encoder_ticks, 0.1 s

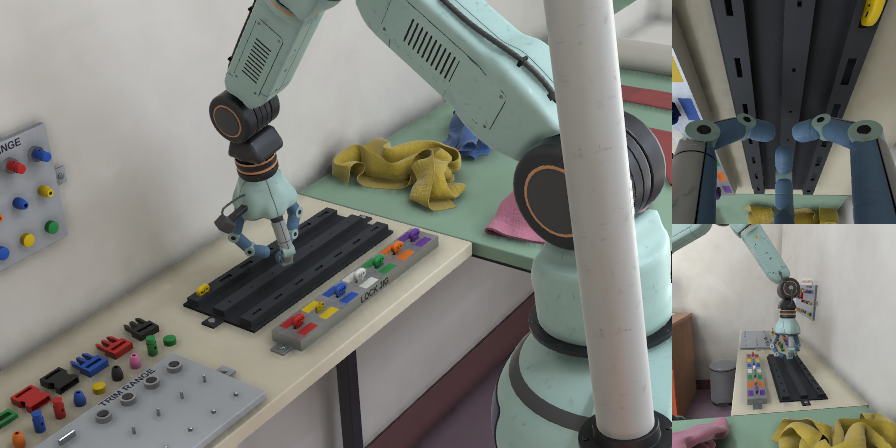R joints 24 44 93 -8 35 28, 468 -262 46, -3 -14 -99, 71 -70 7, 20, tips 0 -18 133, 15 9 133, -15 9 133. Torso joints 277. Base. Camera -176 1067 855, 34 -82 -46, -94 -34 -7
2324,2546,3101,1952,2451,2365,20,0,-18,133,15,9,133,-15,9,133,277,0,0,2048

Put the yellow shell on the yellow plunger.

2267,2577,3025,1928,2504,2435,20,0,-18,133,16,9,133,-15,9,133,277,0,0,2048
